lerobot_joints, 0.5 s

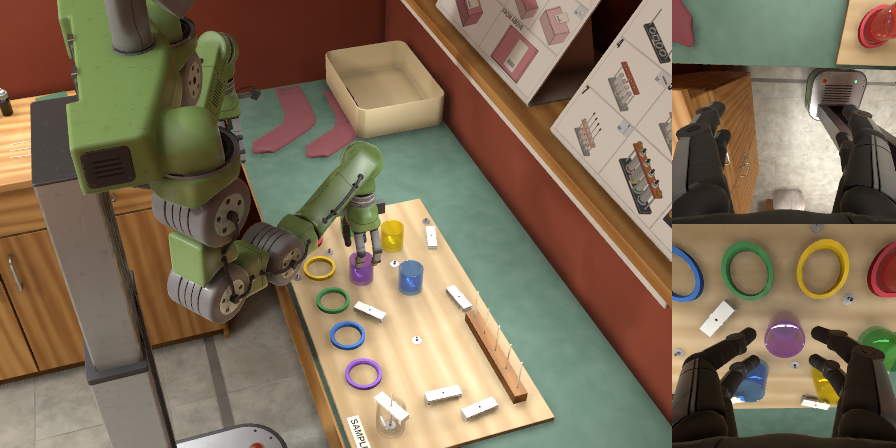R joints -39 -5 64 42 136 126 84, 437 88 100, 0 0 -100, 0 100 0, 61, tips 19 -38 146, 18 38 146, -18 38 146, -18 -39 147. L joints 62 -52 93 77 106 164 133, 216 456 205, 0 0 -100, 0 -100 0, 126, tips 18 74 147, 18 -74 147, -18 -74 147, -18 74 147. Torso joints 825. Base. Camera 15 -1151 1301, 21 73 -65, 96 -29 -2
{"right_j1.pos": -38.7, "right_j2.pos": -4.8, "right_j3.pos": 64.1, "right_j4.pos": 41.7, "right_j5.pos": 135.7, "right_j6.pos": 125.7, "right_j7.pos": 84.4, "right_grip.pos": 48, "right_thumb_x.pos": 18.8, "right_thumb_y.pos": -38.1, "right_thumb_z.pos": 146.3, "right_index_x.pos": 18.4, "right_index_y.pos": 38.4, "right_index_z.pos": 146.1, "right_middle_x.pos": -18.4, "right_middle_y.pos": 38.4, "right_middle_z.pos": 146.0, "right_ring_x.pos": -18.4, "right_ring_y.pos": -38.6, "right_ring_z.pos": 146.5, "left_j1.pos": 62.3, "left_j2.pos": -52.3, "left_j3.pos": 93.3, "left_j4.pos": 77.0, "left_j5.pos": 105.5, "left_j6.pos": 164.1, "left_j7.pos": 133.2, "left_grip.pos": 100, "left_thumb_x.pos": 18.4, "left_thumb_y.pos": 74.0, "left_thumb_z.pos": 146.6, "left_index_x.pos": 18.4, "left_index_y.pos": -74.1, "left_index_z.pos": 146.5, "left_middle_x.pos": -18.4, "left_middle_y.pos": -74.1, "left_middle_z.pos": 146.5, "left_ring_x.pos": -18.4, "left_ring_y.pos": 74.1, "left_ring_z.pos": 146.5, "t1.pos": 825.3, "forward.pos": 0.0, "left.pos": 0.0, "turn_left.pos": 0.0}

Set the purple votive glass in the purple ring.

{"right_j1.pos": -38.8, "right_j2.pos": -2.9, "right_j3.pos": 57.3, "right_j4.pos": 42.3, "right_j5.pos": 139.6, "right_j6.pos": 119.0, "right_j7.pos": 88.5, "right_grip.pos": 35, "right_thumb_x.pos": 18.8, "right_thumb_y.pos": -27.9, "right_thumb_z.pos": 146.3, "right_index_x.pos": 18.4, "right_index_y.pos": 28.3, "right_index_z.pos": 146.1, "right_middle_x.pos": -18.4, "right_middle_y.pos": 28.2, "right_middle_z.pos": 146.0, "right_ring_x.pos": -18.4, "right_ring_y.pos": -28.4, "right_ring_z.pos": 146.5, "left_j1.pos": 62.4, "left_j2.pos": -52.4, "left_j3.pos": 93.3, "left_j4.pos": 77.1, "left_j5.pos": 105.6, "left_j6.pos": 164.1, "left_j7.pos": 133.2, "left_grip.pos": 100, "left_thumb_x.pos": 18.4, "left_thumb_y.pos": 74.0, "left_thumb_z.pos": 146.6, "left_index_x.pos": 18.4, "left_index_y.pos": -74.1, "left_index_z.pos": 146.5, "left_middle_x.pos": -18.4, "left_middle_y.pos": -74.1, "left_middle_z.pos": 146.5, "left_ring_x.pos": -18.4, "left_ring_y.pos": 74.1, "left_ring_z.pos": 146.5, "t1.pos": 825.3, "forward.pos": -0.1, "left.pos": -0.1, "turn_left.pos": 0.0}
